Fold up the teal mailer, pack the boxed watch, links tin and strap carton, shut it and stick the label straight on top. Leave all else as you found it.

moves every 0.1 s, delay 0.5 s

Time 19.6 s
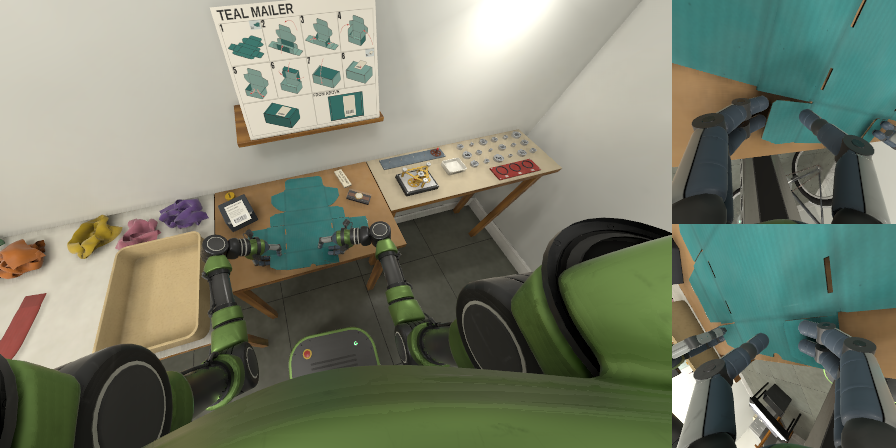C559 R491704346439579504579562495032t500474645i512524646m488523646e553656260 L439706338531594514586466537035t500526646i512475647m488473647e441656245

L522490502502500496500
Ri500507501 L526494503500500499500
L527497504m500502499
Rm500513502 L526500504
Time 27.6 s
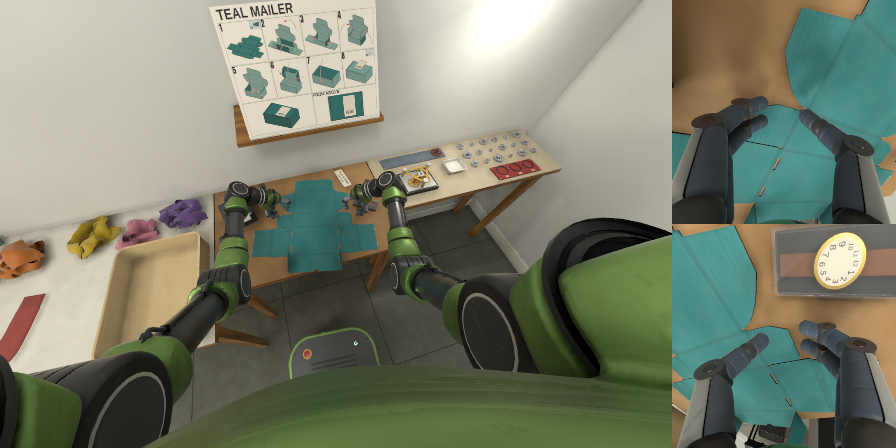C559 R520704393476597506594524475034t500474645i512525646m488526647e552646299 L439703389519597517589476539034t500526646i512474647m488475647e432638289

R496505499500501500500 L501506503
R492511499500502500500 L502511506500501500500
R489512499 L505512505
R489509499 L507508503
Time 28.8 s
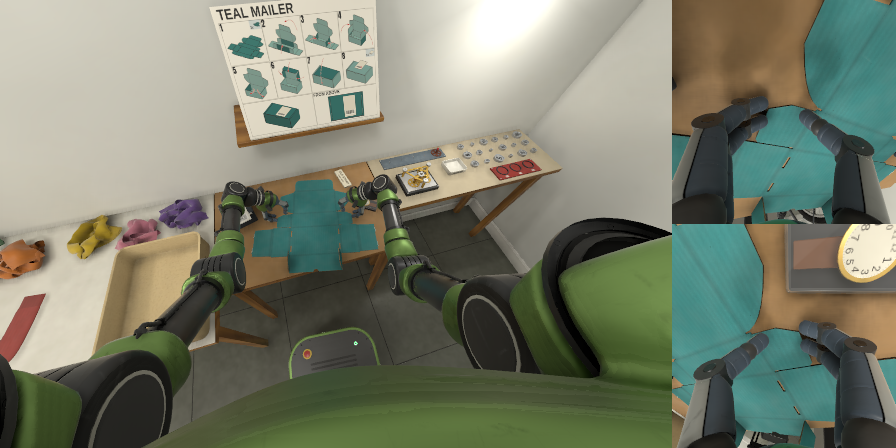C559 R515707393477597507593524473035t500474645i512525646m488527647e550646299 L439707388521597510589476539035t500526646i512475647m488473647e431634294

R486486499494500478500m500489498 L514487501491500521500m500510498
R485487499494501478500m500488497 L515487501491499521500m500512498
R485488499494501480500m500486497 L516489501492499519500m500514497
R487489499496501485500m500485497 L513489500494499515500m500515497
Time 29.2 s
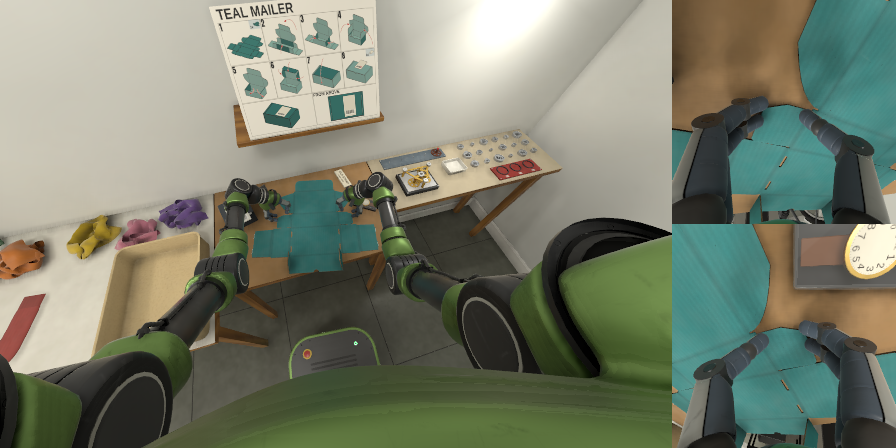C559 R513706393487599503595513473036t500474645i512525646m488531648e547645300 L441706388512599505591487540037t500526646i512475647m488469647e434634295

R499487499499501497500m500484496 L499485498498500503500m500517497
R514487499503500509500m500483496 L488480497504500491500m500517496
R529500500505500518500m500485496 L501485498508499482500m500515496
R537517500506500522500m500500501 L526495499509499479500m500499500
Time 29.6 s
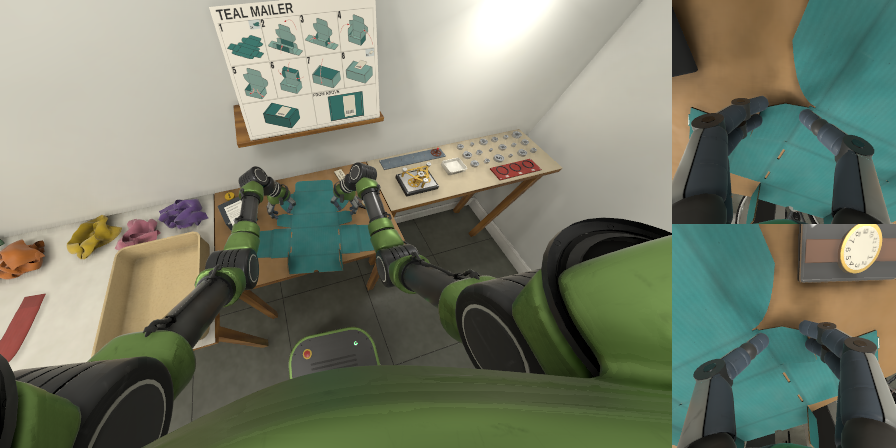C559 R510701393513599497595487473037t500474645i512525646m488532648e540640307 L444702388488599495591513540037t500526646i512475647m488468648e441631299

R530527499507500523500m500508502 L546509500509500479500m500493502
R517527499507500523500m500509502 L551519501509500479500m500491503
R505518499507501522500 L544526500509500480500
R498509498506501520500 L534527500508500482500
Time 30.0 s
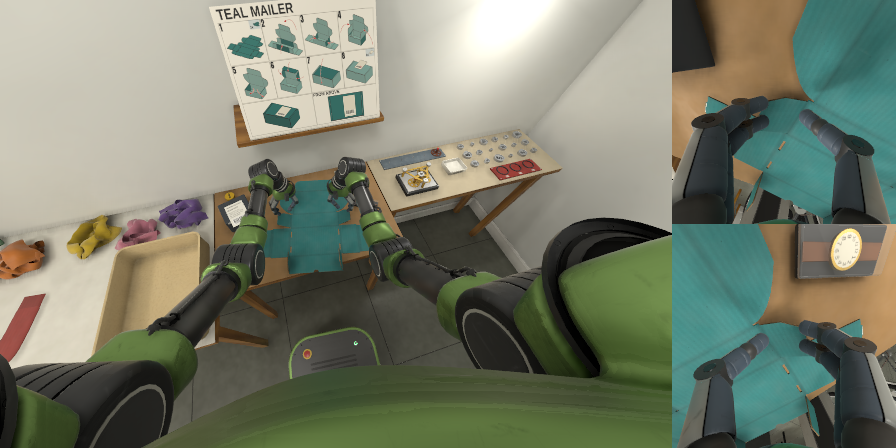C559 R510698393518598495595482473031t500474645i512525646m488520645e539640307 L444697388483598492590519539031t500526646i512475647m488480646e442631299

R497502498504500513500 L521523499506500488500m500499500
R497500498502500507500 L512516499
R499499499 L505508499
Lm500499500
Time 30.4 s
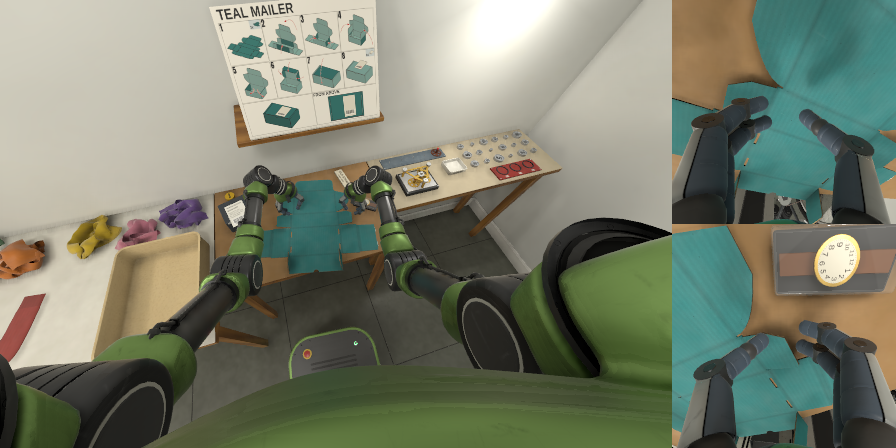C559 R519706393488599503596512473032t500474645i512525646m488523646e550645300 L458700389510599504591489540033t500526646i512475647m488477647e441636293

hold
hold
hold
R496498498502500505500 Lm500499501
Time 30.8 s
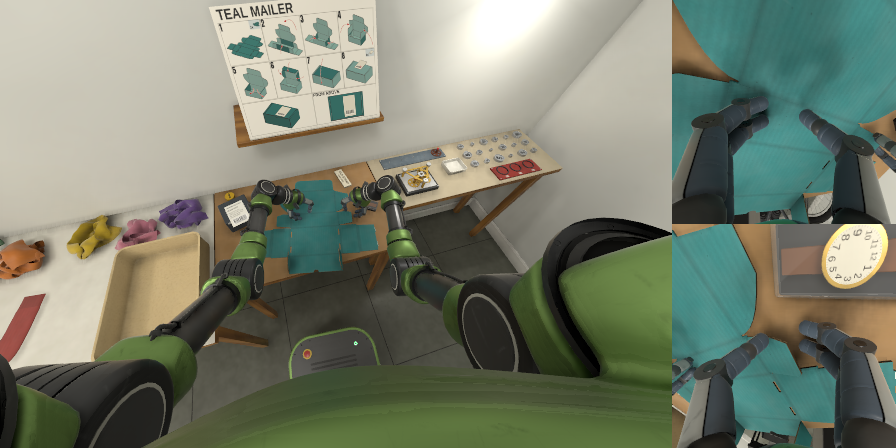C559 R518707393473596508592528473033t500474645i512525646m488524646e552646298 L466707390523597511588474539033t500526646i512475646m488476647e442636293

R492497496503499511500
R490497496504499514500
R491497497504500513500 Lm500498501
R492495498503500511500
R492491498503500510500
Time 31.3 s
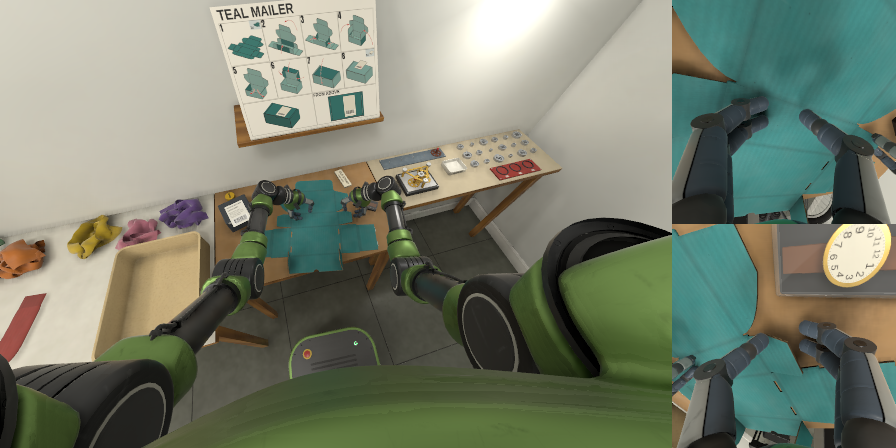C559 R518707393473596508592528473033t500474645i512525646m488524646e552646298 L466707390523597511588475539033t500526646i512475646m488475646e442636293

R490485498502500509500
R488481498502500508500
R483481498
R478485497501500503500
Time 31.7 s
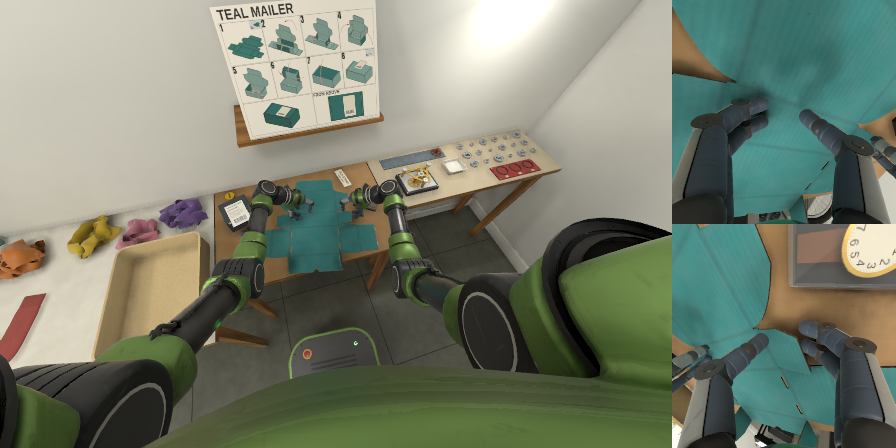C559 R515706392461591511588541475033t500474645i512525646m488524646e553647297 L466707390523597511588475539034t500526646i512475646m488475646e442636294

R475490497m500499500
R474494497 Li500500501
R474498498500500501500m500498500
R476502498501500502500
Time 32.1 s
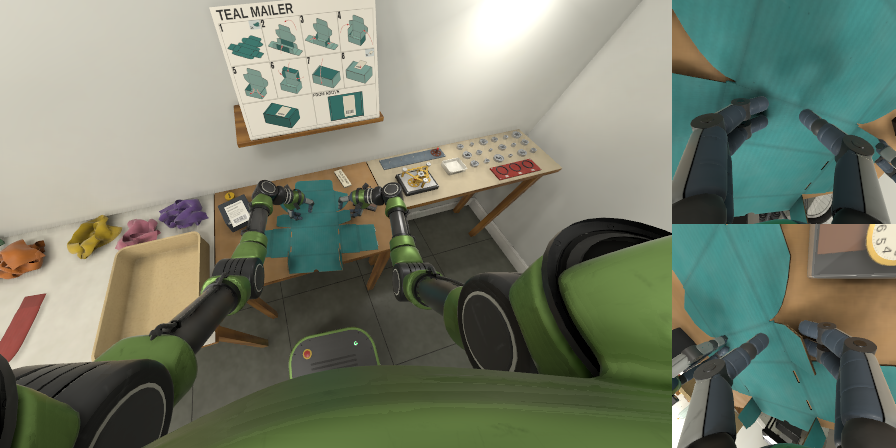C559 R511702392451586514583551476034t500474645i512525646m488526646e553648295 L466707390523597511588475539034t500526646i512475646m488475646e442636294

R477505498501500504500
R480508498502500505500 L501503498500499499500m500499502
R482510498502500506500m500497500 L500494497500496499500
R485513498502500506500 L497483495500493500500
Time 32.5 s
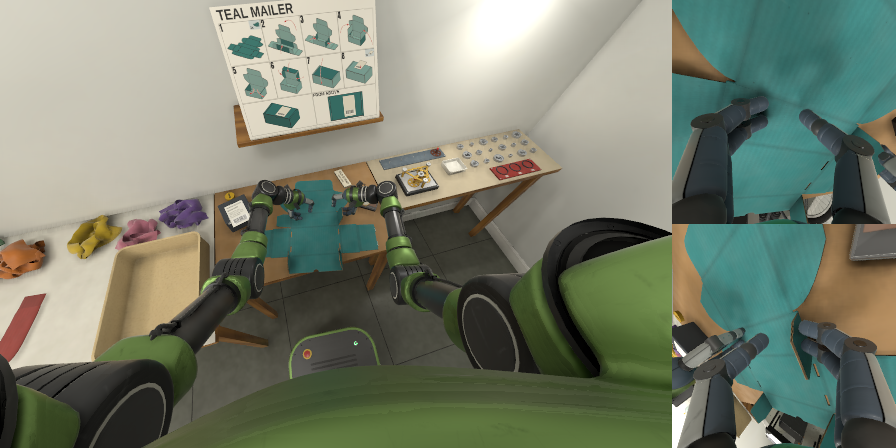C559 R503698391449585514582553477034t500474645i512525646m488526646e551649294 L466707390523597511588475539034t500526646i512475646m488475646e442636294

R488514498501500505500 L480474494499493501500
R492513497501500504500 L460470494498496503500m500501499
R495509497 L443479494497498505500
L437491494496500507500
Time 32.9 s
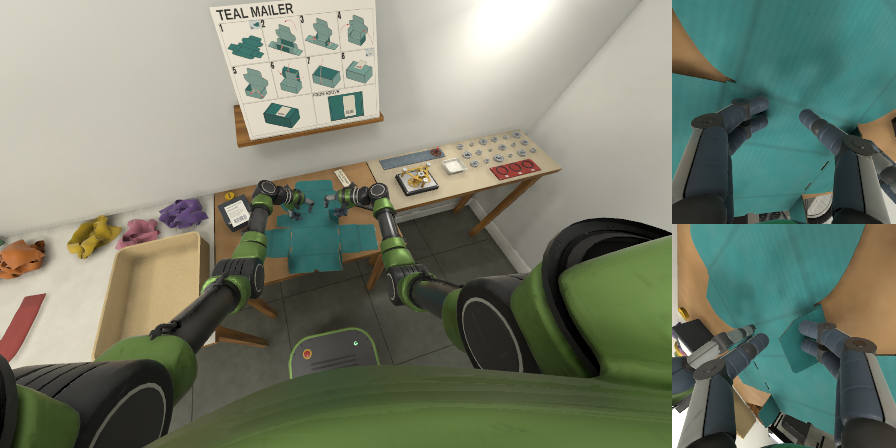C559 R495699391446583515580556478034t500474645i512525646m488526647e549648294 L466707390523597511588475539034t500526646i512475647m488475646e442636294

Ri500501501m500502501 L439507495496500508500i500500499
Ri500502501m500504501 L446519496496500508500
L464528498
Ri500503501m500505501 L481531498
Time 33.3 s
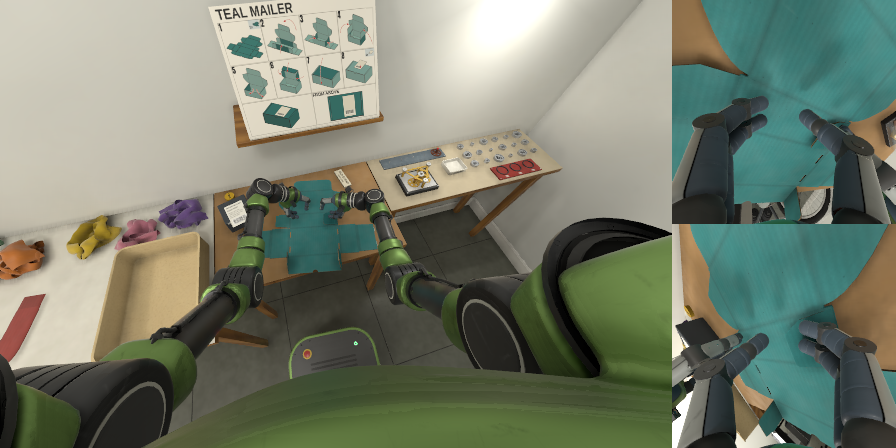C559 R491704390441579516576561479032t500474645i512524646m488523646e548648294 L458699388521597511586477546034t500526646i512475647m488475648e438639288

Rm500506501 L494522498501500498500
Ri500504501m500507502 L498511498504500494500
L500501498506500490500
Ri500504502m500508502 L502499498506500489500
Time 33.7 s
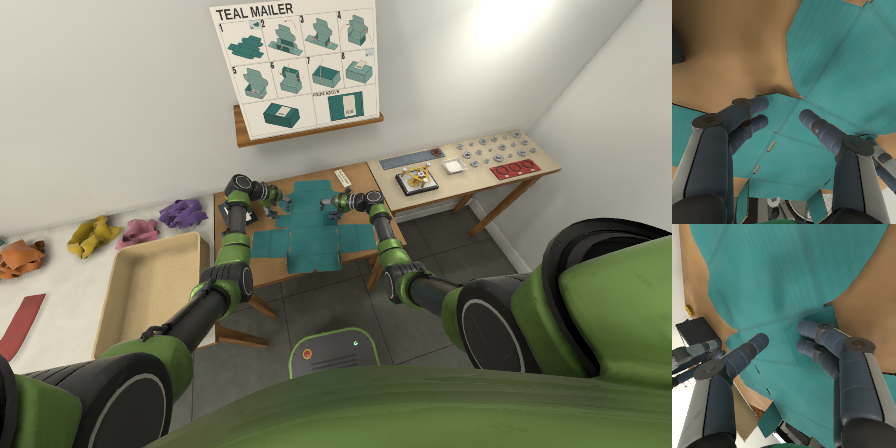C559 R491704390441579517576562479031t500474645i512523646m488521646e548648295 L440700387513599507587485547034t500526646i512475647m488475647e434637291

Ri500504502m500508502 L503499499504500491500
Rm500509502
Ri500504501
Ri500505501m500509502 L502500499501500499500
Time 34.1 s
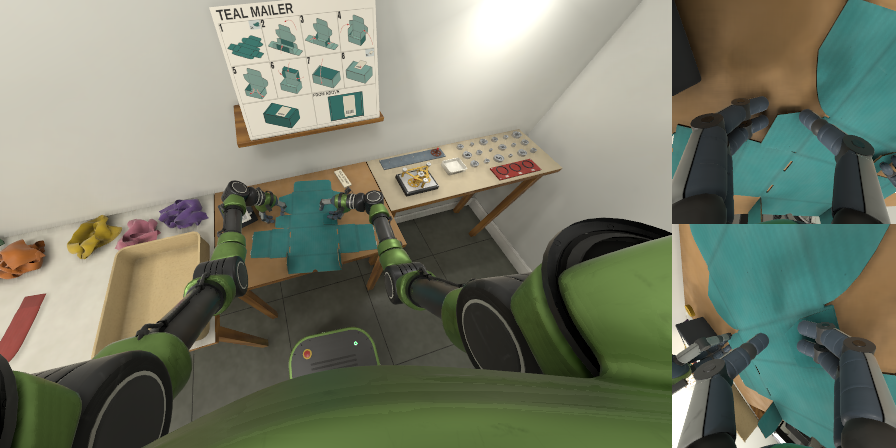C559 R490704390441579517576562479031t500474645i512523646m488522646e548648295 L435708387514599507587484547033t500526646i512475646m488476646e431636293

Rm500510502
hold
Rm500511502
L502500499
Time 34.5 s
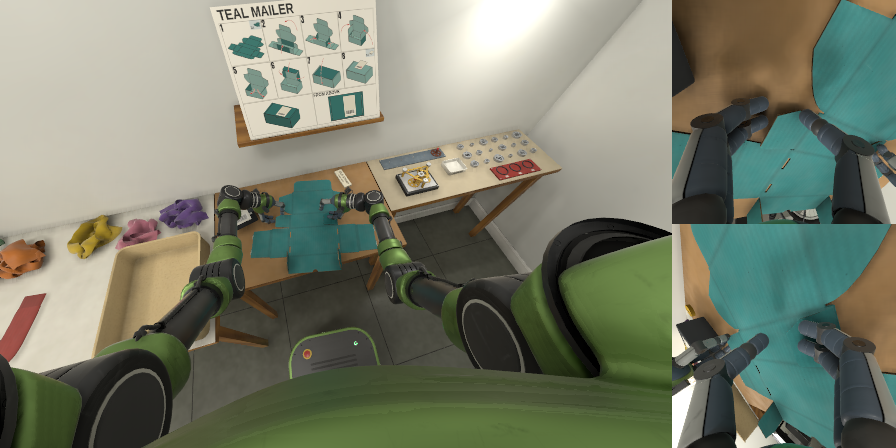C559 R491704391441579517576562479032t500474645i512524647m488523646e548648295 L435707387524596512585473546034t500526646i512475646m488475646e429636291

Rm500511502 L504500499501499499500
Ri500505501m500512502 L505500499501499498500
L505499499501500497500
L505497499502500496500
Rm500513502 L504493499504500493500
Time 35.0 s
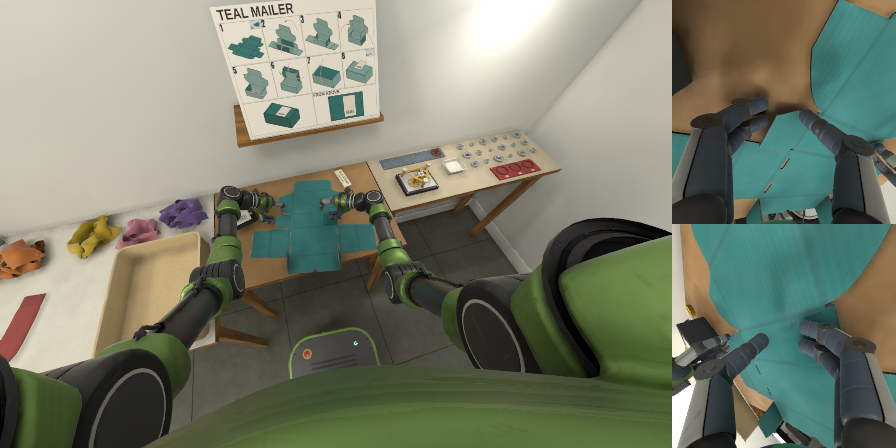C559 R490704391441579517576562479032t500474645i512525646m488523646e548648295 L435707387524596513585472546034t500526646i512475646m488475646e429637291

L504489499506500490500
L504485499507500487500
L505484498508501486500
Ri500505502m500514503 L508483498507501486500
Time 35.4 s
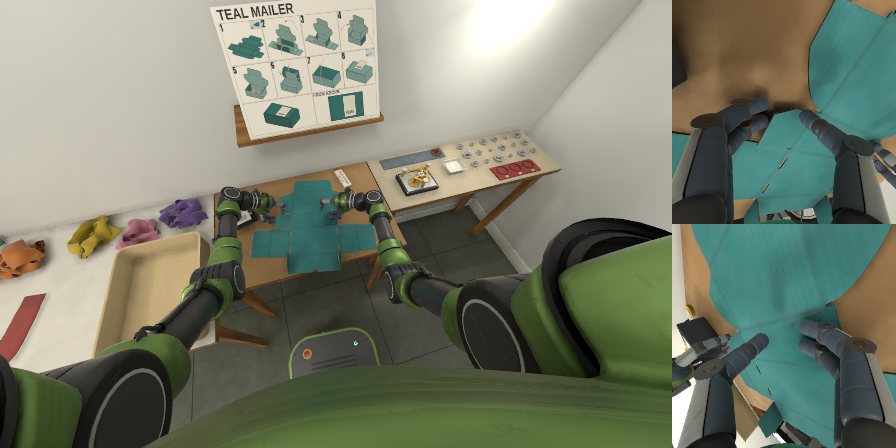C559 R490704391441579517576562479033t500474645i512525646m488523646e548648295 L437707387526595514584470546034t500526646i512475646m488475647e430637290

L511484499506502488500
L515486500504502492500m500501499
Rm500514502 L519490500502503496500
L524494501501504499500m500502499
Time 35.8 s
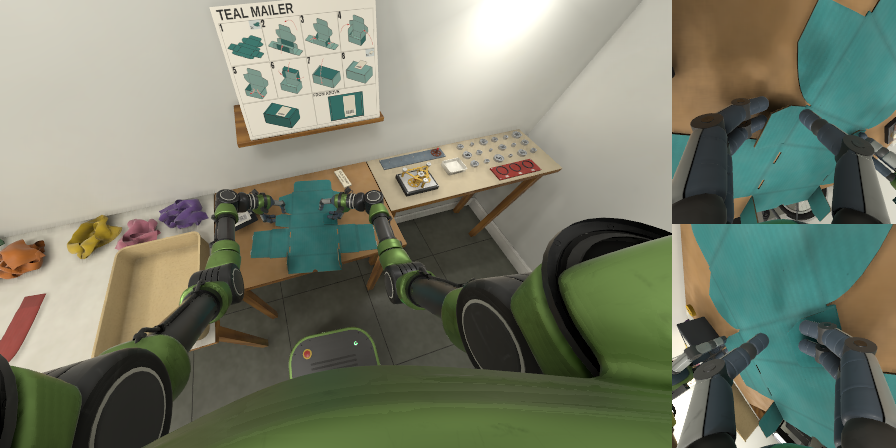C559 R490704390441579517576562479033t500474645i512525646m488524646e548648295 L438703387537591520580458543034t500526646i512475646m488474647e428639288

Ri500504501 L526498501500504501500
Rm500514502 L527500501m500502500
Rm500515502 L525502501m500502500
L523504501500501500500m500502500
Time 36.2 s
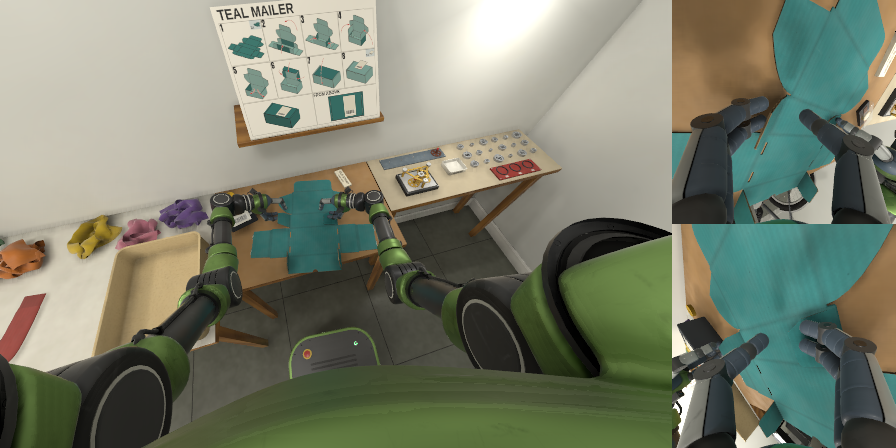C559 R490704391441579517576562479033t500474645i512525647m488524646e548648295 L441699387548584525575446539034t500526646i512475646m488474647e428639287

L521506501500501499500m500502500
L520507501501500497500
L519509501502500495500
L516512500503500495500
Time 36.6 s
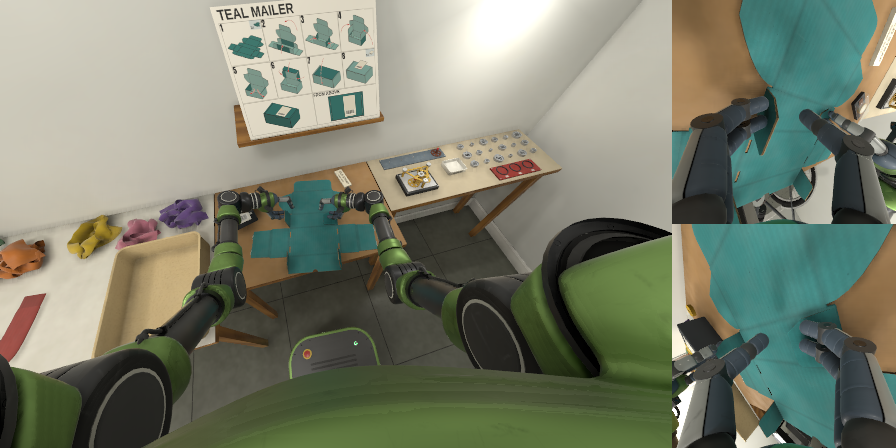C559 R490704391441579517576562479033t500474645i512525647m488524646e548648295 L449697388549584523576446535034t500526646i512475646m488474646e431640287

Rm500516503 L513513500502500495500
L510514499502500496500
L506511499
L503507499
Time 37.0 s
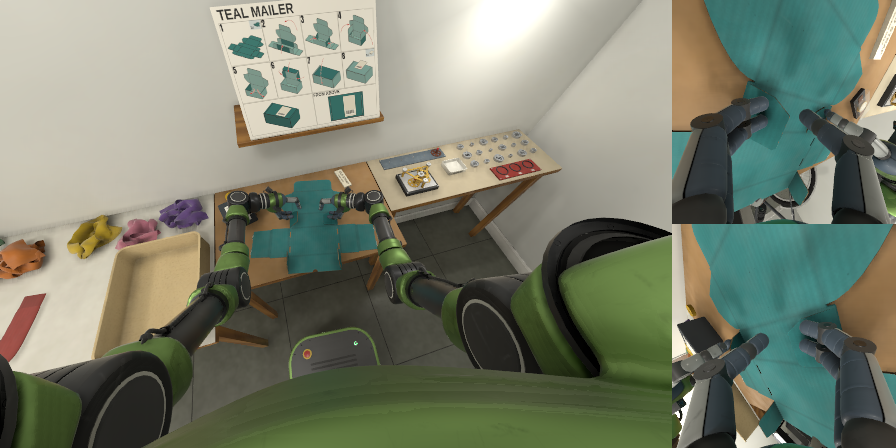C559 R490704391441579517576562479033t500474645i512525647m488524646e548648295 L457699388550583523576445535034t500526646i512475646m488475646e433640288

R501498496500500499500 L501498497i500499501m500498501
R500487493499500497500i500503500 L500486494499500502500m500496502
R504480482499499496500 L497479482498500503500i500497502m500495502
R510479466i500498499m500511501 L492477465i500499501
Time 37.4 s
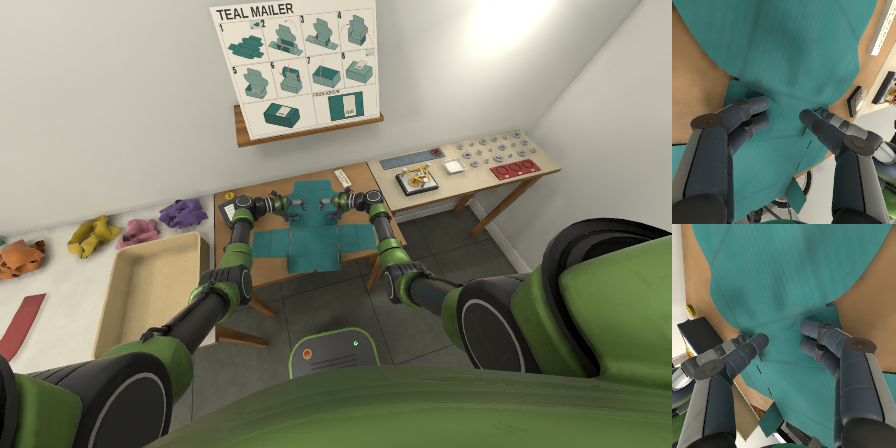C559 R490704391441579517576562479034t500474645i512525647m488524646e548648295 L462704388555579525572439533032t500526646i512476646m488477646e434638290

R523483458500499497500i500497499m500503499 L483483454499500502500m500497501
R537490461499499496500m500498499 L470490455499501503500i500501499m500498500
R548496472498498494500i500498500m500491499 L457496464498502505500
R555501483498497493500m500488498 L448501474497503507500m500501500
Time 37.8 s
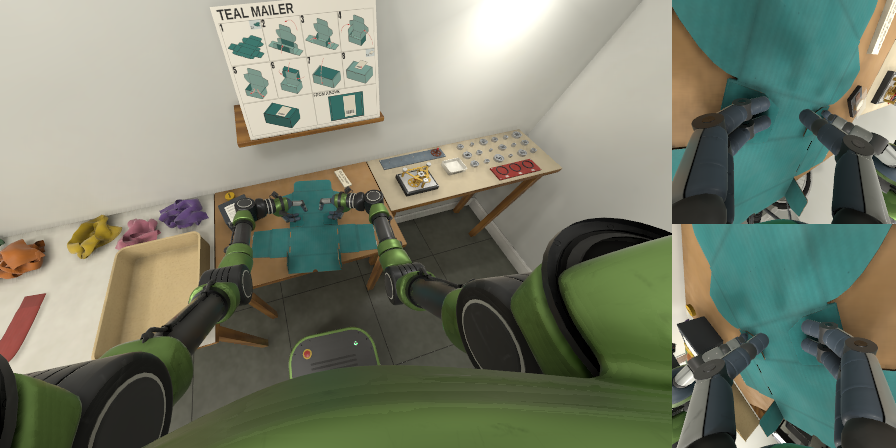C559 R490702389442580516577560478039t500474645i512528647m488533649e548649291 L462702387555580525573440533033t500526646i512475647m488477647e435641285

R559504489498497492500m500489498 L443504480496504508500m500501499
R561505491498497491500m500493499 L442504482496504509500
R561505490497497491500 L441504481496503509500
R561504490497496490500 L442504480496503509500
